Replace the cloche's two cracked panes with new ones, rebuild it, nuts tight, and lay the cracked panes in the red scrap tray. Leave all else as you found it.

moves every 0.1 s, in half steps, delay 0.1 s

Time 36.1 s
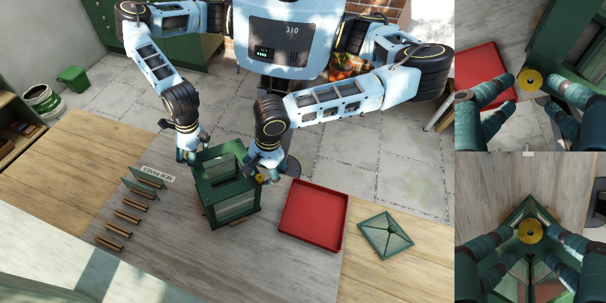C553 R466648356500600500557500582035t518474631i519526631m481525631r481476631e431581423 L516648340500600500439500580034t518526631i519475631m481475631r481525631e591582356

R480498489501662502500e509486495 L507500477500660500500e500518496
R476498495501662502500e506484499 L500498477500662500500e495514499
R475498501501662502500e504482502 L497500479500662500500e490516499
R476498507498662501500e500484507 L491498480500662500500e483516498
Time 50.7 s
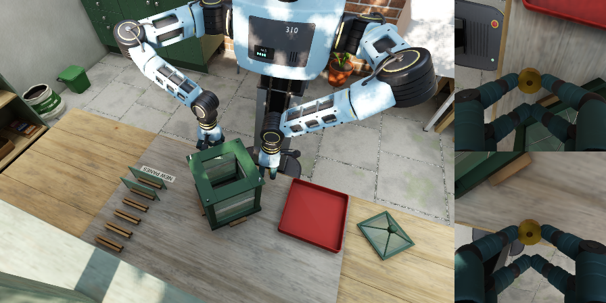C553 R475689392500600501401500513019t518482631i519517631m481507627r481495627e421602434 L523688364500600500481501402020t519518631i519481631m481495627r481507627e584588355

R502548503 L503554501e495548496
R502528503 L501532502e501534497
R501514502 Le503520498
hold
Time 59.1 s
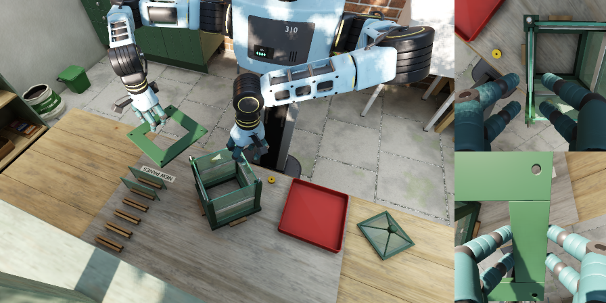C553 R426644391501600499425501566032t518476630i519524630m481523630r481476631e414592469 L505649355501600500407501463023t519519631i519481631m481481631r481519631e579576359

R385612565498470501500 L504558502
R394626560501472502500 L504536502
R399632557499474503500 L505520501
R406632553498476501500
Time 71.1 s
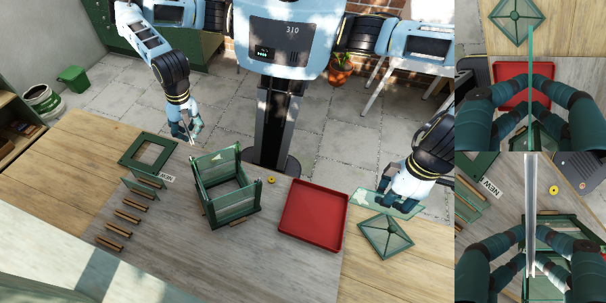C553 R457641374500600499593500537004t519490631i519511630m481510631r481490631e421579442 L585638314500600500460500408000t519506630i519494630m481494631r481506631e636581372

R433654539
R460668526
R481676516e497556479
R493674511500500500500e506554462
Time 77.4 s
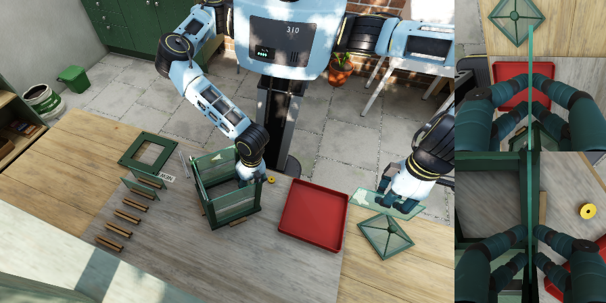C553 R507677349500600500593500537001t519492631i519509631m481509631r481491631e458593401 L585638314500600500460500408000t519506630i519494630m481494631r481506631e636581372

Rt500501499i500498499m500498499r500502499
Rt500510495i500485492m500484492r500515492 Lt499480489r500463471
Rt500519488i500472482m500471481r500528482
Rt500525484i500465474m500465473r500535474
Rm500466474
Rt500523485r500533475
R499496503
R499486503
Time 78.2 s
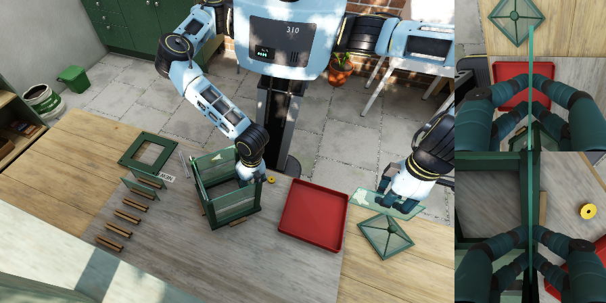C553 R507677349500600500593500537000t519494630i519507630m481507630r481494630e458593401 L585638314500600500460500408000t519506630i519494630m481494631r481506631e636581372

R499470503
R500446504
R500422504
R500402504
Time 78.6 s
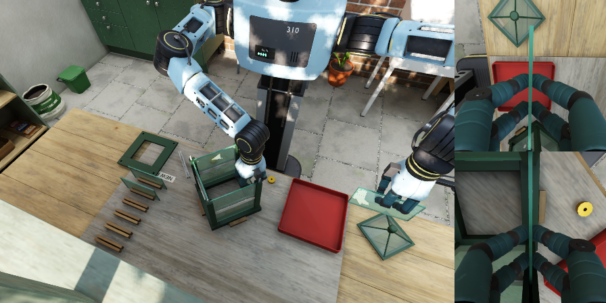C553 R507671349500600500593500537000t519494630i519507630m481507630r481494630e457590402 L585638314500600500460500408000t519506630i519494630m481494631r481506631e636581372

R499390503
R499384503
R500384504
R500384504
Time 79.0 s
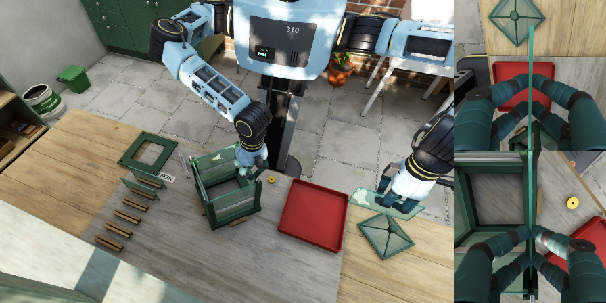C553 R507655349500600500593500537000t519494630i519507630m481507630r481494630e455582404 L585638314500600500460500408000t519506630i519494630m481494631r481506631e636581372

R499384503
R499384503t499522486
R499384503
R504384502500496500500
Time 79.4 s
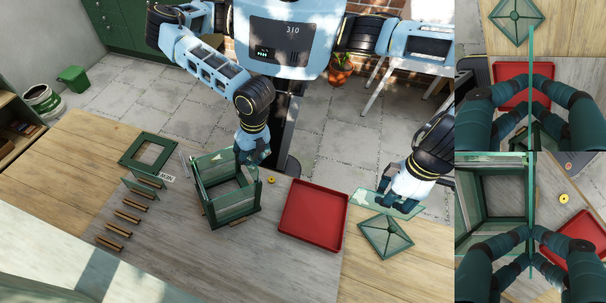C553 R507637349500600500593500537000t519495630i519507630m481507630r481494630e456575406 L585638314500600500460500408000t519506630i519494630m481494631r481506631e636581372

R510386501500490500500
R526398496500472500500
R548420491500450500500
R572446484500430500500
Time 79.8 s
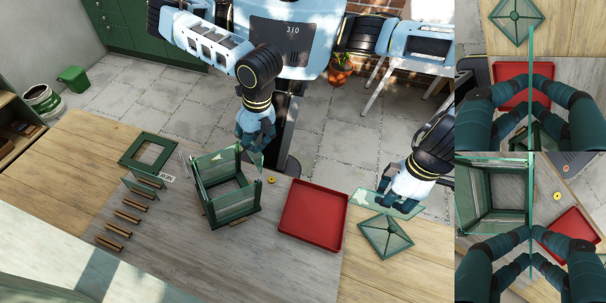C553 R511621348500600500588500547000t518495630i519507630m481507630r481494630e460570407 L585638314500600500460500408000t519506630i519494630m481494631r481506631e636581372

R588470481500414500500
R596486478500404500500
R601496478500400500500
R601504478496398500500
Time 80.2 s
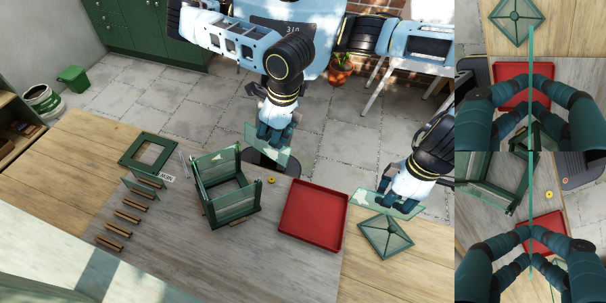C553 R525617345500600501557499582000t518495630i519507630m481507630r481494630e474572402 L585638314500600500460500408000t519506630i519494630m481494631r481506631e636581372

R602516480489398502500
R598538482479400503500
R594566482467406503500
R585596483452414501500
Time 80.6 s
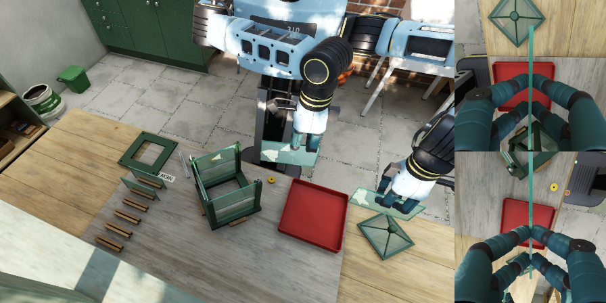C553 R540622342500600493508507599000t518495630i519507630m481507630r481494630e486575400 L585638314500600500460500408000t519506630i519494630m481494631r481506631e636581372

R575624486437422495500t500521487i500466474m500466474
R566644489427430490500
R560658495422434481500
R557662499424438473500
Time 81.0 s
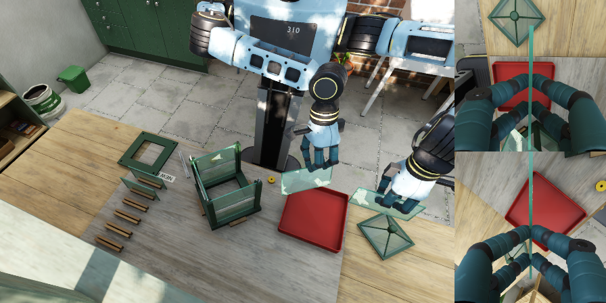C553 R551642337511592461473540587000t519494630i519507630m481506630r481494630e480580399 L585638314500600500460500408000t519506630i519494630m481494631r481506631e636581372

R555660503430440467500
R549648508443446466500
R539628514457456470500
R525606515471468478500e477608500
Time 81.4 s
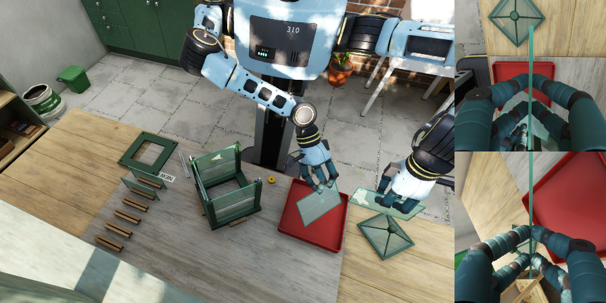C553 R559664335538571441461570559000t519494630i519507630m481506630r481494630e474593397 L585638314500600500460500408000t519506630i519494630m481494631r481506631e636581372

R515588514482478485500e484594505
R509576511489488490500e499578505
R503570510e500566507
R501566506e507558508
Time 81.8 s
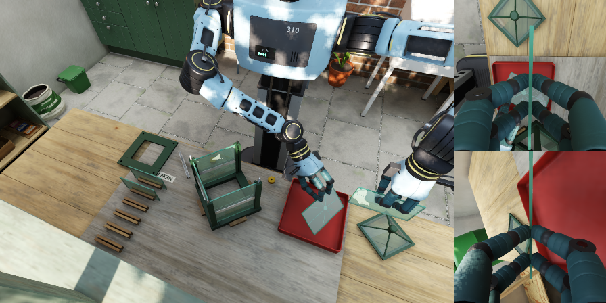C553 R562676336548563439461577550000t519495630i519507630m481506630r481494630e473606398 L585638314500600500460500408000t519506630i519494630m481494631r481506631e636581372

R499564505499498498500e508560509
R498554504e506558510
R498544504e503552512
R499530505
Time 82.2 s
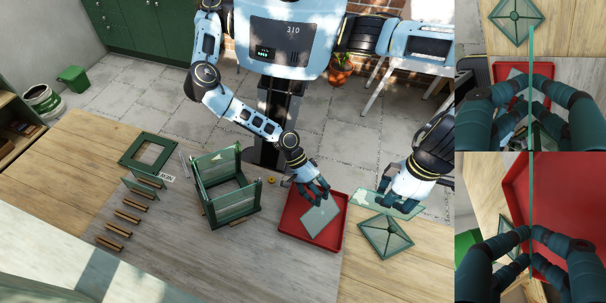C553 R562686336549563440461578549000t519495630i519507630m481506630r481494630e474615399 L585638314500600500460500408000t519506630i519494630m481494631r481506631e636581372

hold
hold
hold
hold
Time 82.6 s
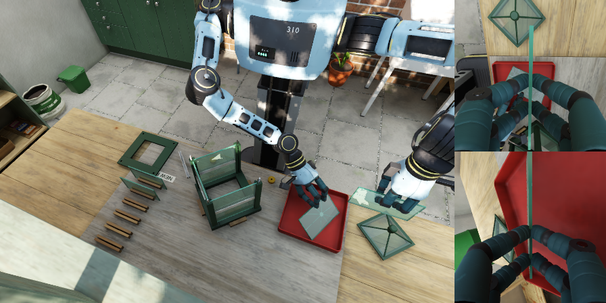C553 R562688337549563439461578549000t519494630i519507630m481507630r481494630e474618400 L585638314500600500460500408000t519506630i519494630m481494631r481506631e636581372

hold
R499500503t500511495i500481489m500481489r500518490
Rt500500501i500499500m500499500r500499500
Rt500498500i500502500m500502500r500498500
Rt500496500i500504500m500504500r500496500
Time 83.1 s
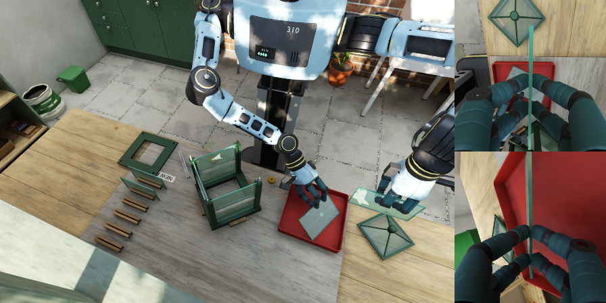C553 R562688337549563439461578549000t519493631i519509631m481509631r481492631e474618400 L585638314500600500460500408000t519506630i519494630m481494631r481506631e636581372

Rt500489499i500510499m500510499r500489500
Rt500487500i500511499m500511499r500489500
Rt500491501i500508500m500508500
Rt500497501
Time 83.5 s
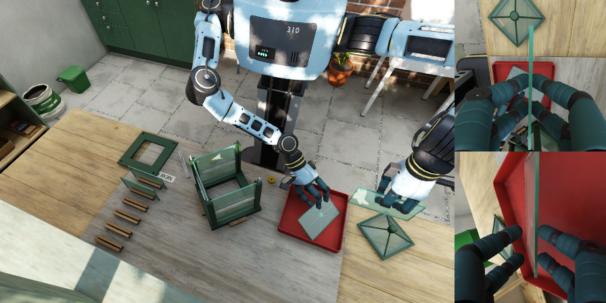C553 R562688337549563439461578549022t519481630i519519630m481519631r481483631e474618400 L585638314500600500460500408000t519506630i519494630m481494631r481506631e636581372

hold
hold
R496494505
R491488512
R485480518
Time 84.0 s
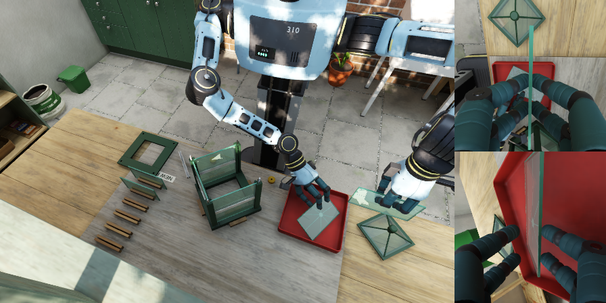C553 R562688337549563439461578549022t519481631i519520631m481520631r481481631e473618400 L585638314500600500460500408000t519506630i519494630m481494631r481506631e636581372

R484476524m500499500
R483470522
R486462520
R489442516
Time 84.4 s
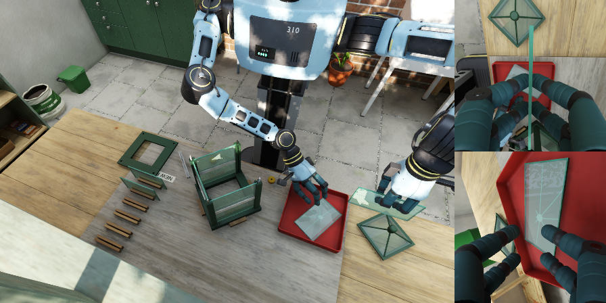C553 R559684339549563439461578549022t519481631i519520631m481519631r481481631e469615400 L585638314500600500460500408000t519506630i519494630m481494631r481506631e636581372

R494416510e483438491
R492386507e479412492
R487360505501502502500e478386494 Le495500496
R464352510505508504500e466372506
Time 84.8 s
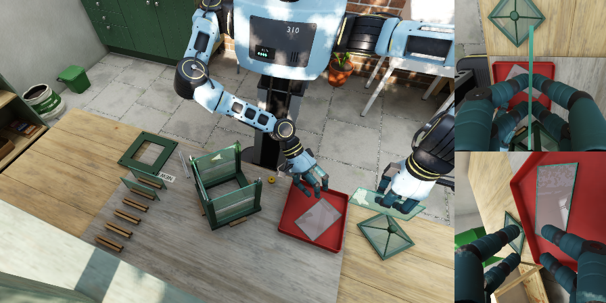C553 R558671341549563439461578549022t519481631i519520631m481519631r481481631e465604399 L585638314500600500460500408000t519506630i519494630m481494631r481506631e636581372

R430358515511516507500e454368520
R394384525518524510500e438376536
R364412529521532513500e427394550
R344438534527536514500e423412559
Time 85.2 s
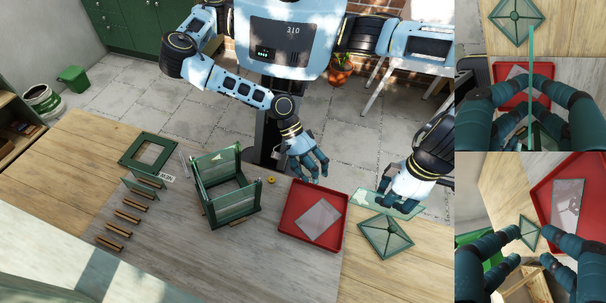C553 R548651342541568439462574556022t519481631i519520631m481519631r481481631e456585403 L585638314500600500460500408000t519506630i519494630m481494631r481506631e636581372

R333454535530538515500e421428567
R328462536531540514500e421444572
R328466536530540512500e423456575
R327466534532540511500e427466578
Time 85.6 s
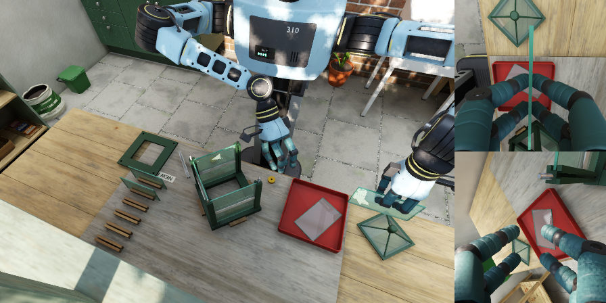C553 R522644346524578443470562573022t519481631i519520631m481519631r481481631e443576413 L585638314500600500460500408000t519506630i519494630m481494631r481506631e636581372

R327466534533540509500e431476580
R327466534535540508500e435486580
R326468535535540505500e442492578
R326468535535540505500
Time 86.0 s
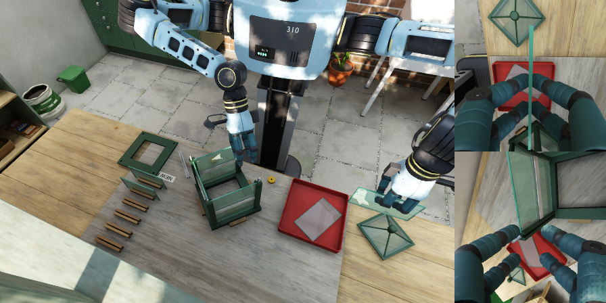C553 R496639351509588453484548586022t519481631i519520631m481519631r481481631e432572426 L585638314500600500460500408000t519506630i519494630m481494631r481506631e636581372

R325468533534540503500
R325468533535540500500
R325468533534540499500
R323470534533540497500
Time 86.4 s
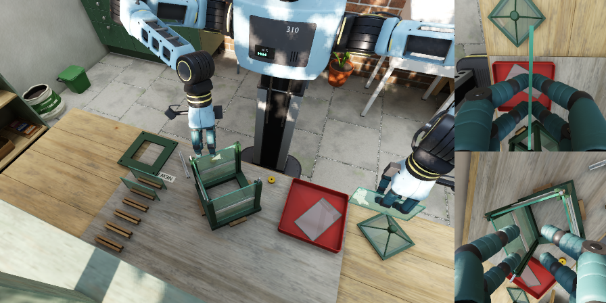C553 R470635355500595468502532595022t519481631i519520631m481519631r481481631e425573436 L585638314500600500460500408000t519506630i519494630m481494631r481506631e636581372

R323474534535542496500e482508536
R323490534534540494500e488508523
R327514534533540492500e490516511
R344552531528536493500
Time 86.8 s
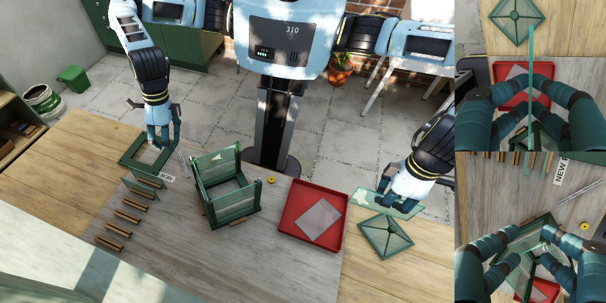C553 R443631359498599485523515596022t519481631i519520631m481519631r481481631e422575441 L585638314500600500460500408000t519506630i519494630m481494631r481506631e636582372

R367594527525530495500
R401630521519522496500
R437656516
R465660511505508501500
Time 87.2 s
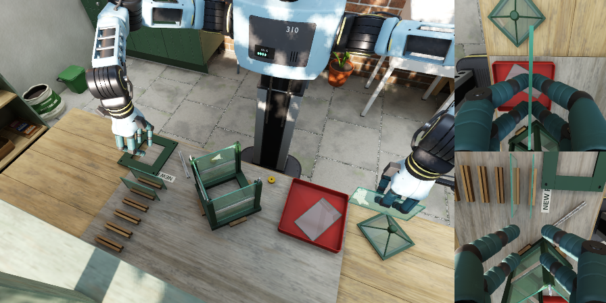C553 R424645362501600498537502593022t519481631i519520631m481519631r481481631e421582440 L585638314500600500460500408000t519506630i519494630m481494631r481506631e636581372

R484654509
R492630507
R497600506
R498568504 Lt501480489i499534473m499535474r499463471
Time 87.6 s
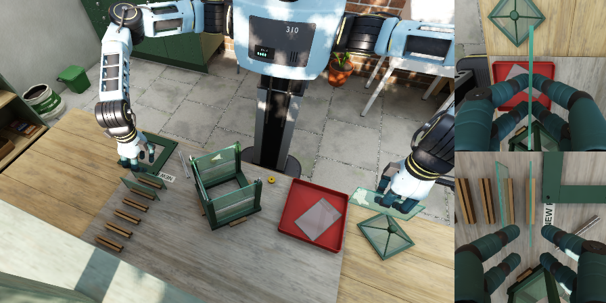C553 R421667363500600500539500592022t519481631i519520631m481519631r481481631e420590437 L585638314500600500460500408000t519506630i519494630m481494631r481506631e636581372

hold
hold
hold
hold
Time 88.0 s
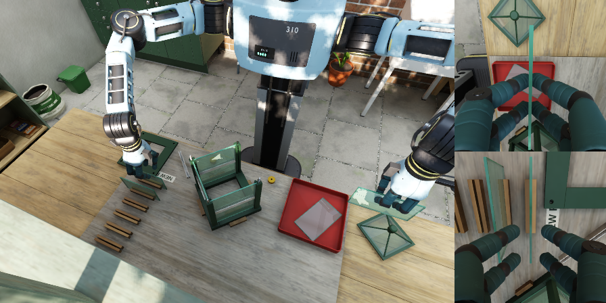C553 R421673363500600500539500592022t519481631i519520631m481519631r481481631e421592436 L585638314500600500460500408000t519506630i519494630m481494631r481506631e636581372

hold
R502512503500502500500e504502491
R502526503e505508488
R502536503e506508487
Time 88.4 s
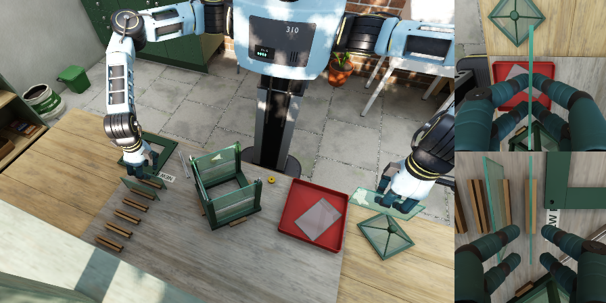C553 R421675363500600500540500592022t519481631i519520631m481519631r481481631e421592435 L585638314500600500460500408000t519506630i519494630m481494631r481506631e636581372

R502540503
R502538503
R502532503
R502522503
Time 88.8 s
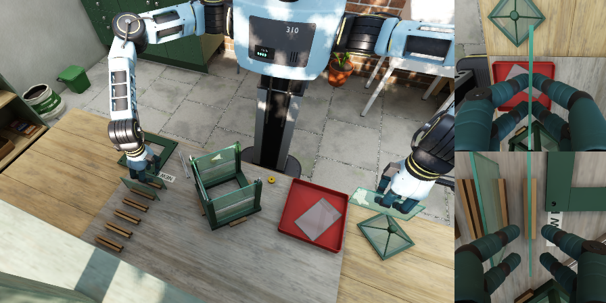C553 R421681363500600500540500592022t519481631i519520631m481519631r481481631e421594434 L585638314500600500460500408000t519506630i519494630m481494631r481506631e636581372

hold
R499504503
hold
hold
hold
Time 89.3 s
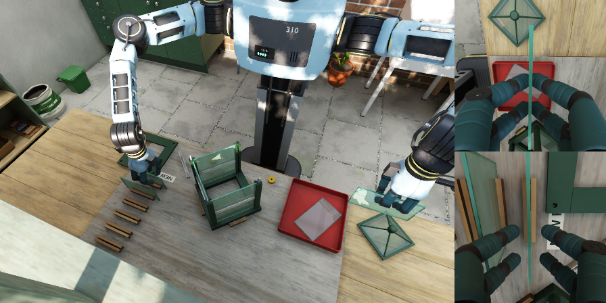C553 R421682363500600500540500592022t519481631i519520631m481519631r481481631e422595433 L585638314500600500460500408000t519506630i519494630m481494631r481506631e636581372

Rt500505500i500496500m500495500r500504500
hold
Rt500505500i500496500m500495500
Rt500505500i500496500m500495500r500504500
Rt500505500i500496500m500495500r500504500
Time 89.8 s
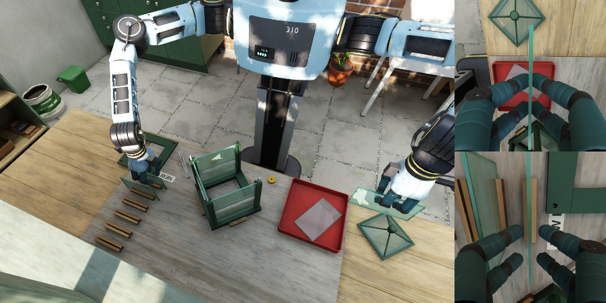C553 R421682363500600500540500592014t519486631i519516631m481514631r481484631e422595433 L585638314500600500460500408000t519506630i519494630m481494631r481506631e636581372

Rt500505500i500496500m500495500
Rt500505500i500496500m500495500r500504500
Rt500505500i500496500m500495500r500504500
Rt500505500i500496500m500495500
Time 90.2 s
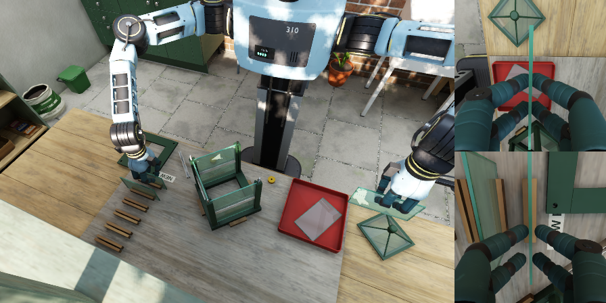C553 R421682363500600500540500592004t519492631i519512631m481509631r481488631e422595433 L585638314500600500460500408000t519506630i519494630m481494631r481506631e636581372

Rt500500499i500496501m500500499r500504501
Rt500499499i500496500m500500499r500504500
Ri500501500r500504500
R501500502t500506498i500493497m500492497r500506497
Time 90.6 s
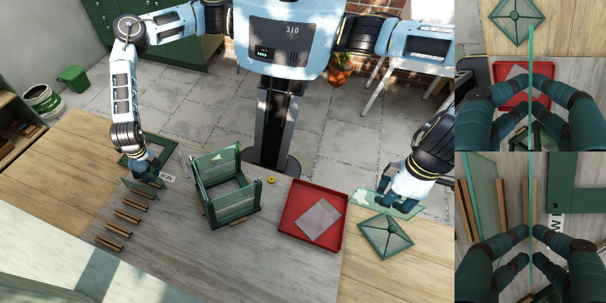C553 R421682363500600500540500592001t519492631i519509632m481509631r481492631e422595433 L585638314500600500460500408000t519506630i519494630m481494631r481506631e636581372

Rt500516493i500479489m500478489r500520489
Rt500523487i500467478m500466478r500531478
Rt500524485i500465474m500464474r500534475
hold
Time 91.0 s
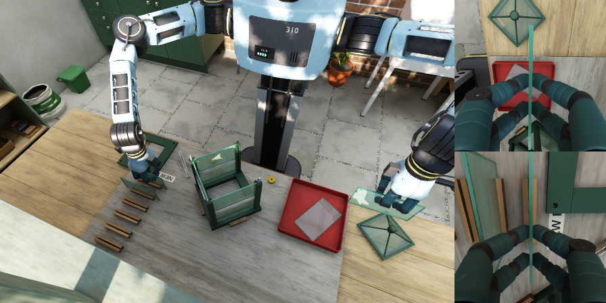C553 R421682363500600500540500592000t519495630i519507630m481507631r481494630e422595433 L585638314500600500460500408000t519506630i519494630m481494631r481506631e636581372

hold
R499494503
R499480503
R501464502
R504450502
R504440502
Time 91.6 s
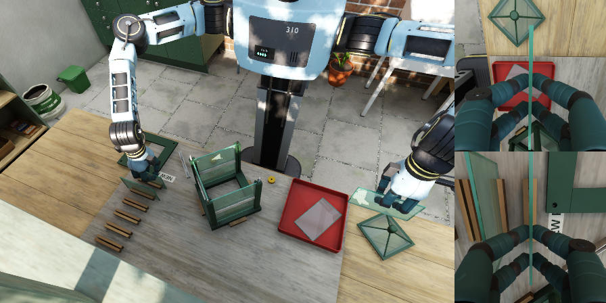C553 R421680363500600500540500592000t519495630i519507630m481507631r481494630e421593434 L585638314500600500460500408000t519506630i519494630m481494631r481506631e636581372

R507436500500502500500
R510434501
R515430498500504500500
R522424499502506499500
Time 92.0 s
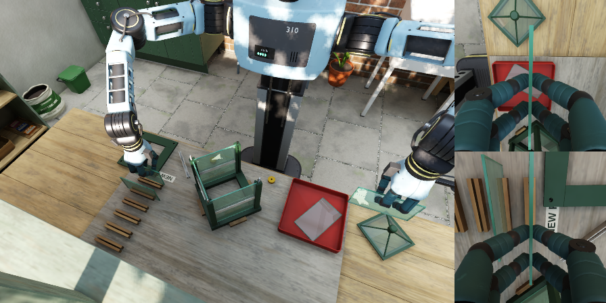C553 R422670363500600499541501591000t519495630i519507631m481507631r481494630e421589436 L585638314500600500460500408000t519506630i519494630m481494631r481506631e636582372

R539406496500510500500
R556388493500514500500
R575370489500520500500
R587358486502522499500e525438483
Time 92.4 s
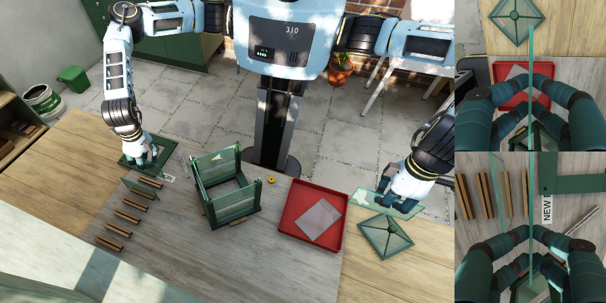C553 R428656362500600499546501589000t519495630i519507631m481507631r481494630e421584437 L585638314500600500460500408000t519506630i519494630m481494631r481506631e636581372

R599352483502526499500e532432476
R605352482502528499500e542428469
R621366480502530499500e550432459
R635382477503534501500e560438448
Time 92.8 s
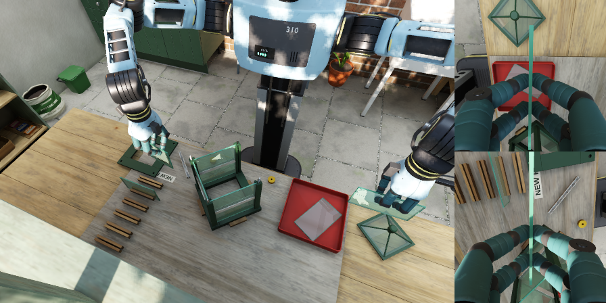C553 R443634359500600499557501582000t519495630i519507631m481507631r481494630e426573434 L585638314500600500460500408000t519506630i519494630m481494631r481506631e636581372

R652412474504538502500
R666438470504542502500
R675464469504546502500
R679482469504546502500
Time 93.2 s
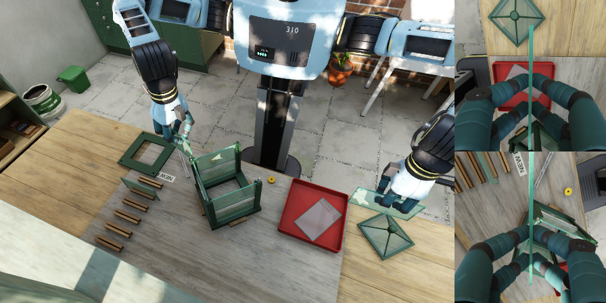C553 R465621355498600501572500569000t519495630i519507631m481506630r481494630e438565424 L585638314500600500460500408000t519506630i519494630m481494631r481506631e636581372

R679492469504546502500
R673502470504544502500
R653514475503540501500
R625530480503532501500
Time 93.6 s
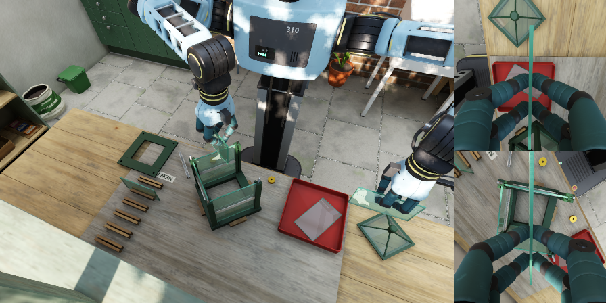C553 R492619351497600504587501550000t519495630i519507631m481506630r481494630e455563413 L585638314500600500460500408000t519506630i519494630m481494631r481506631e636581372

R588548488502524499500
R558558492502516499500
R531560498e525522479
R516554500e514518485
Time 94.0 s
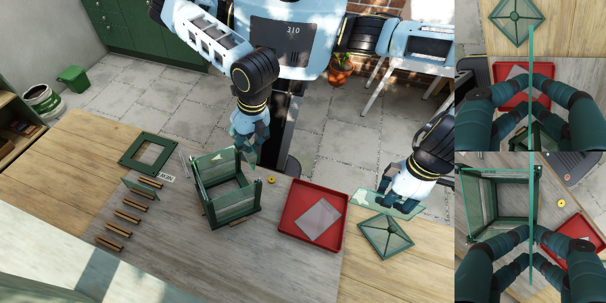C553 R506626349497600506592501538000t519495630i519507631m481506630r481494630e463566407 L585638314500600500460500408000t519506630i519494630m481494631r481506631e636581372

R508538502
hold
hold
hold
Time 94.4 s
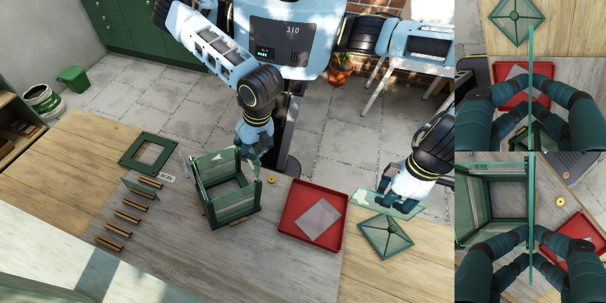C553 R508632348497600506593500537000t519495630i519507631m481506630r481494630e464567406 L585638314500600500460500408000t519506630i519494630m481494631r481506631e636581372

R498500504
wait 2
Rr500532476
R498500504
R496504505501500497500
R496508505502500496500
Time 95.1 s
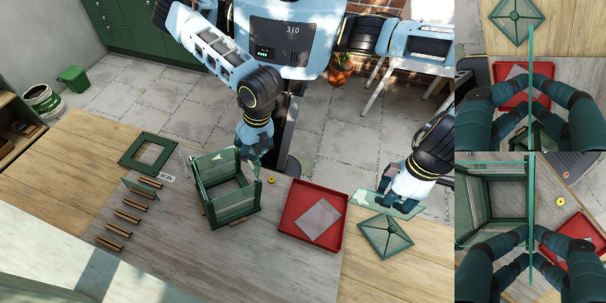C553 R508633348497600506593500537000t519495630i519507631m481506630r481494630e463568406 L585638314500600500460500408000t519506630i519494630m481494631r481506631e636581372

R494510506
R496512505502500496500 Lt499480489i500534472r500463470
R497512506
R499512505
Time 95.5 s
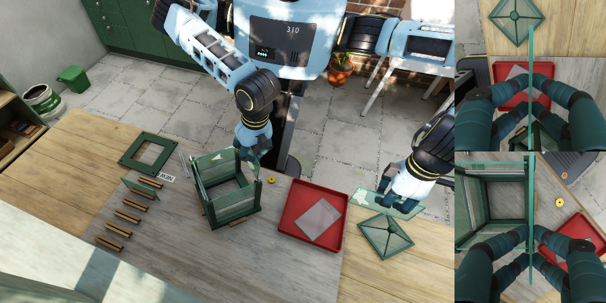C553 R507634349499600508593498537000t519495630i519507631m481506630r481494630e462569406 L585638314500600500460500408000t519506630i519494630m481494631r481506631e636581372

R499512503
R498510501
R500508500497500499500
R499506503
